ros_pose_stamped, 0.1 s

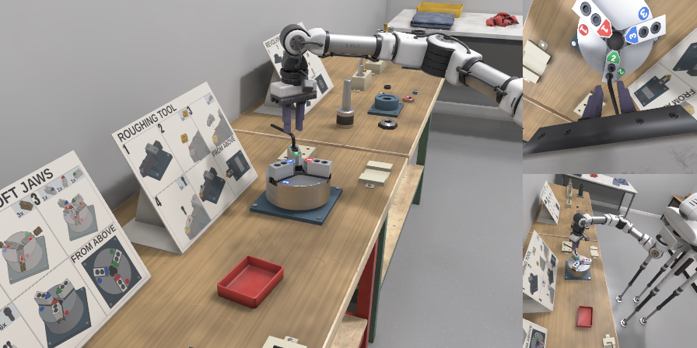R 855 -44 180, 0 0 -100, 55 83 0, 26. Base. Camera 378 1203 688, 37 -82 -43, -91 -41 -1
pose: {position: {x: 0.8550, y: -0.0437, z: 0.1798}, orientation: {x: 0.289, y: 0.957, z: 0.001, w: 0.000}}
gripper: {position: 0.0260}
base: {forward: 0.0000, left: 0.0000, turn_left: 0.000}

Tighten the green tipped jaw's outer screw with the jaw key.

pose: {position: {x: 0.8565, y: -0.0441, z: 0.1618}, orientation: {x: 0.289, y: 0.957, z: 0.003, w: -0.009}}
gripper: {position: 0.0200}
base: {forward: 0.0001, left: -0.0001, turn_left: 0.000}
